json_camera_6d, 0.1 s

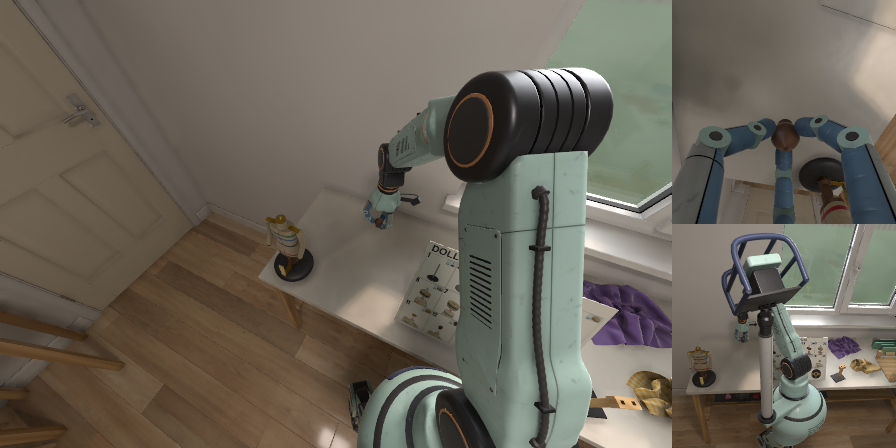R 146 -11 770, -1 61 79, -67 59 -46, 23, tips 0 -18 146, 17 11 146, -18 10 146. Base. Camera 790, 0 -61 -79
{"arm": {"position": [0.146, -0.011, 0.770], "rotation": [0.746, 0.530, -0.403, -0.666, 0.585, -0.463], "gripper": 0.023, "thumb": [0.000, -0.018, 0.146], "index": [0.017, 0.011, 0.146], "middle": [-0.018, 0.010, 0.146]}, "base": [0.000, 0.000, 0.000]}

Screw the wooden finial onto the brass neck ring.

{"arm": {"position": [0.098, -0.019, 0.745], "rotation": [0.817, 0.456, -0.354, -0.577, 0.636, -0.513], "gripper": 0.008, "thumb": [0.000, -0.009, 0.142], "index": [0.006, 0.004, 0.140], "middle": [-0.007, 0.004, 0.141]}, "base": [0.000, 0.000, 0.000]}
